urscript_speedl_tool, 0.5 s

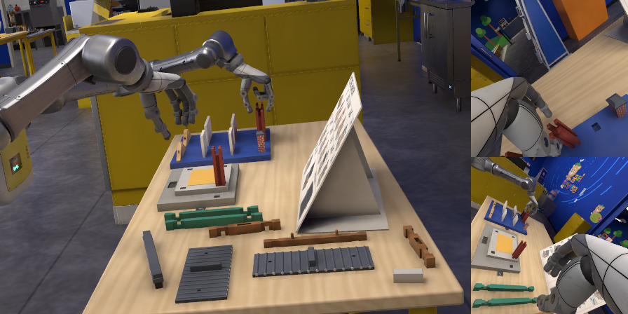R -161 296 1324, 15 96 23, 53 -28 80, 40, tips 14 23 134, 25 79 135, 6 79 136, -11 80 131. L 30 428 2039, 0 100 0, -100 0 4, 24, tips 14 -22 134, 16 -78 135, 7 -47 80, -11 -43 71. Base. Camera 536, -3 27 96, 99 11 0

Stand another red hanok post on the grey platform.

speedl(in_tool([0.000, 0.000, 0.000, 0.00, 0.00, 0.00]), a=5) # right
rq_move(158) # right
set_thumb([0.000, 0.000, 0.000]) # right
set_index([0.000, 0.000, 0.000]) # right
set_middle([0.000, 0.000, 0.000]) # right
set_ring([0.000, 0.000, 0.000]) # right
speedl(in_tool([0.000, 0.000, 0.044, 0.00, 0.00, 0.00]), a=5) # left
rq_move(219) # left
set_thumb([0.002, -0.007, 0.000]) # left
set_index([0.001, 0.014, 0.000]) # left
set_middle([0.000, 0.000, 0.000]) # left
set_ring([0.000, 0.000, 0.000]) # left
set_base([0.000, 0.000, 0.000])
